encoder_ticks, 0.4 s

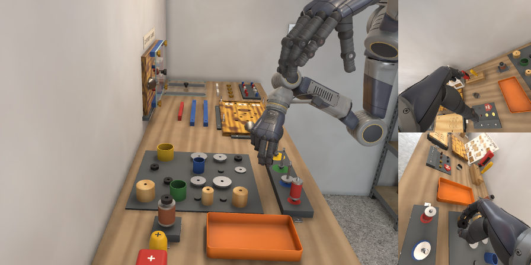R joints 6 4 8 110 31 -93 -52, 413 -184 125, 1 0 -100, 70 71 0, 21, tips 15 30 124, 23 66 125, 6 65 125, -10 42 56, -22 42 51. L joints -59 93 53 97 -75 -97 -33, 506 106 461, 0 0 -100, -100 0 0, 96, tips 15 12 123, 21 -106 124, 4 -106 125, -13 -107 122, -28 -104 102. Torso joints 736. Base. Camera 821 569 574, -24 -88 -41, -97 24 4
2115,2099,2144,3300,2398,993,1451,21,15,30,124,23,66,125,6,65,125,-10,42,56,-22,42,51,1380,3101,2645,3150,1199,947,1677,96,15,12,123,21,-106,124,4,-106,125,-13,-107,122,-28,-104,102,736,0,0,2048

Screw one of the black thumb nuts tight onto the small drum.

2104,2095,2125,3306,2453,908,1335,6,16,42,120,22,58,123,6,59,123,-11,42,56,-21,41,51,1380,3101,2645,3150,1199,947,1677,96,15,12,123,21,-106,124,4,-106,125,-13,-107,122,-28,-104,102,736,0,0,2048
